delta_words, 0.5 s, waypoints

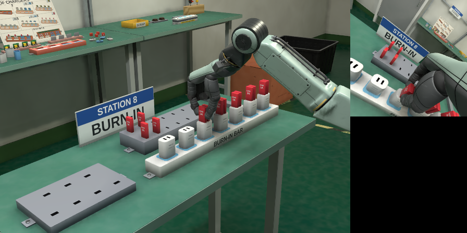R 66 426 1080, -3 100 4, -69 -5 73, 8, tips 19 39 148, 21 77 150, 8 54 76, -14 51 68. Camera 540, -1 38 93, 100 3 0

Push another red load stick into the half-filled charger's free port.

R right 1 down 3 away 1 tipaway 0 open 5t500496500i499504500m500499501r500499500
